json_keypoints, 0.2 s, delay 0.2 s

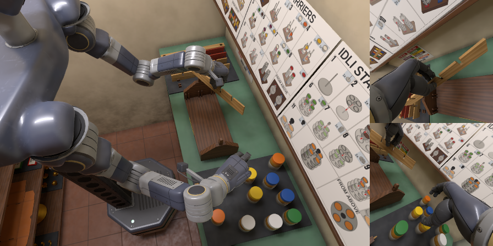R 479 -265 242, 32 20 -93, 80 48 37, 71, tips 15 4 125, 23 90 126, 6 90 125, -10 40 66, -21 39 60. L 532 101 230, -5 7 -100, -93 -38 2, 1, tips 15 -38 124, 24 -54 125, 6 -54 126, -10 -43 56, -22 -41 51. Base. Camera 308 -485 944, 6 52 -85, 97 -22 -6
{"right": {"points": [441.0, -288.3, 353.5, 442.9, -286.5, 225.2, 515.2, -243.1, 259.1], "thumb": [15.1, 3.9, 124.8], "index": [23.4, 89.9, 125.6], "middle": [6.2, 89.7, 125.2], "ring": [-9.9, 40.0, 65.8], "little": [-21.1, 39.1, 59.5]}, "left": {"points": [538.3, 92.9, 349.5, 522.6, 97.1, 230.1, 542.3, 105.0, 229.7], "thumb": [15.4, -37.8, 123.7], "index": [23.9, -54.1, 124.9], "middle": [5.5, -54.0, 125.5], "ring": [-10.0, -43.4, 55.7], "little": [-21.7, -41.5, 51.2]}, "base": [0.0, 0.0, 0.000]}

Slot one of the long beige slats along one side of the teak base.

{"right": {"points": [441.1, -288.6, 353.4, 442.8, -287.0, 225.0, 515.6, -243.2, 259.1], "thumb": [15.3, 3.1, 124.7], "index": [23.4, 89.7, 125.6], "middle": [6.4, 90.1, 125.2], "ring": [-10.7, 40.1, 66.1], "little": [-21.4, 39.1, 59.2]}, "left": {"points": [551.8, 42.0, 316.4, 539.7, 52.9, 197.1, 559.6, 56.6, 197.1], "thumb": [17.1, -50.7, 119.0], "index": [22.2, -47.2, 122.1], "middle": [5.3, -47.1, 122.3], "ring": [-10.3, -42.8, 55.8], "little": [-21.2, -41.3, 51.5]}}
